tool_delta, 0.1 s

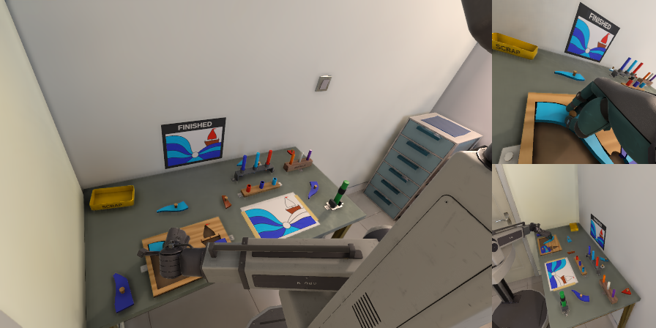R -172 818 500, -28 94 19, 12 -16 98, 6, tips 15 36 122, 24 56 121, 6 57 123, -9 29 70, -17 31 62. Base. Camera 851, 9 62 78, 99 -14 0

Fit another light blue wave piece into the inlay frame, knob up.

R504502501502500496494t500505499i500499499m500496499r500500498l501500501 B500500500
